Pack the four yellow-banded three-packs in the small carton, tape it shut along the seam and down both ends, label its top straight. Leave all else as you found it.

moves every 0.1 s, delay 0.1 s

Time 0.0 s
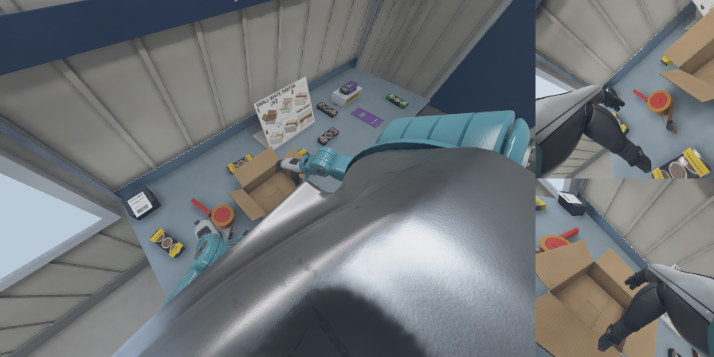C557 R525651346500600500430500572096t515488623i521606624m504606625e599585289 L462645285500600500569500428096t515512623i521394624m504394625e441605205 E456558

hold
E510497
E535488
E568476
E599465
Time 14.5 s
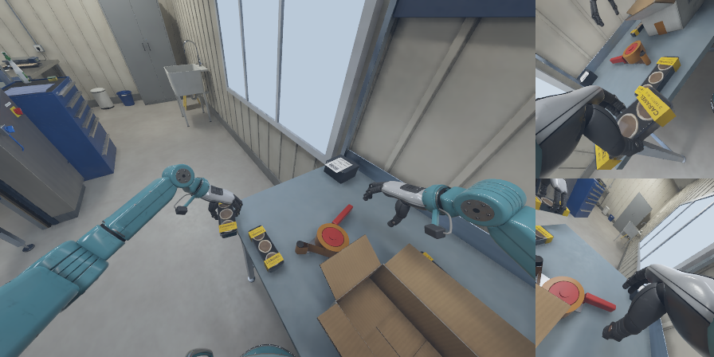C542 R587602329497598518457483589078t515501625i521593625m504593625e628577238 L467629346500600500403500474052t516488624i521422625m504421625e412585279 E500542

R521500487501481498500
R522500487501482497500
R522500486501482497500
R522500486501481497500
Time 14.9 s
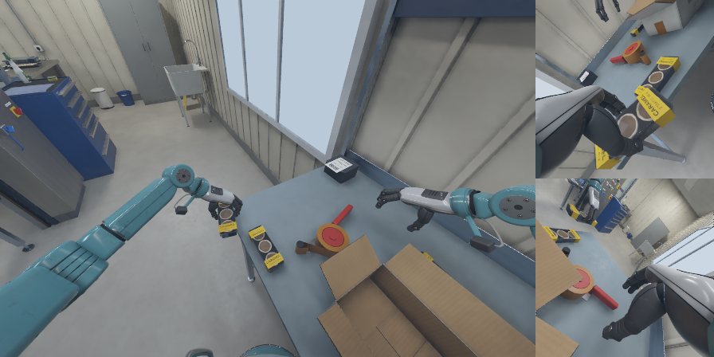C542 R596602324496598519434484574078t515501625i521593625m504593625e633569231 L467630346500600500403500474052t515488624i521422625m504421625e412585279 E500542

R522500485501481497500
R523500485501482497500
R523501486501482497500
R523502486501481496500
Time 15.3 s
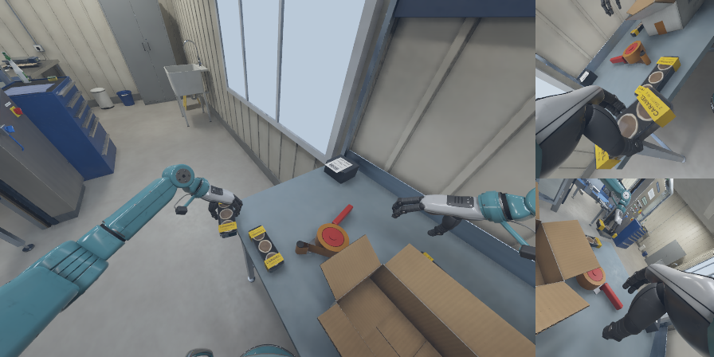C542 R606602318495598519417485553078t515501625i521593625m504593625e634568228 L467629346500600500403500474052t515488624i521422625m504421625e412585279 E500542

R523502486501481496500
R523503485501482496500
R522505485501482496500
R522508486501481497500
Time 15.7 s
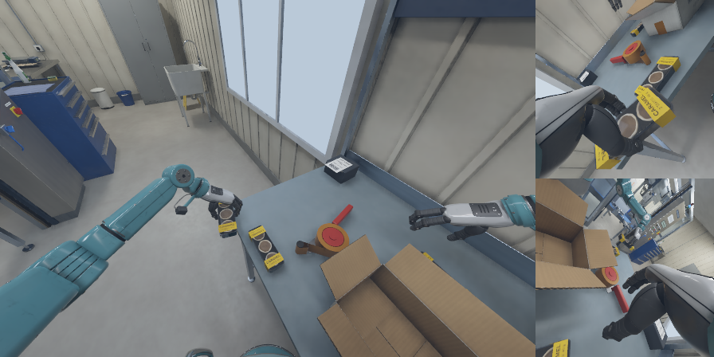C542 R615603311494598520405489528078t515501625i521593625m504593625e634567229 L467630346500600500403500474052t515488624i521422625m504421625e412585279 E500542

R522512486500481497500
R522517487500482496500
R521523487501482496500
R521527487501482496500
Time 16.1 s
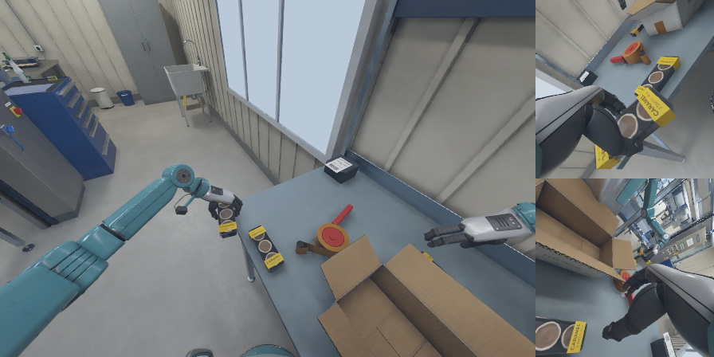C542 R624609306493598520400493502078t515501625i521593625m504593625e635565232 L467630346500600500403500474052t515488624i521422625m504421625e412585279 E500542

R520531487501482497500
R520534487501481497500
R520537487501481496500
R518536489501483496500
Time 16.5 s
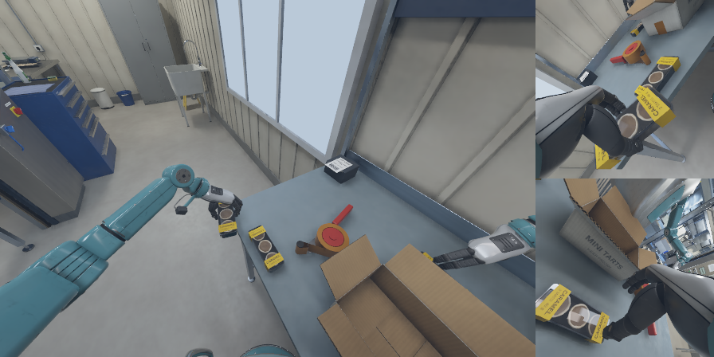C542 R633623300492598520403497474078t515501625i521593625m504593625e634568236 L467629346500600500403500474052t515488624i521422625m504421625e412585279 E500542

R511524493501489497500
hold
hold
R500500500
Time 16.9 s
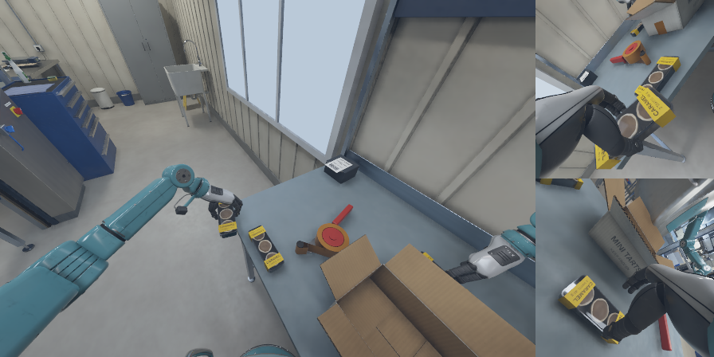C542 R637631297492598520408500462078t515501625i521593625m504593625e632571240 L467629346500600500403500474052t515488624i521422625m504421625e412585279 E500542

hold
R500508501
R500521501500499500500
R501529500
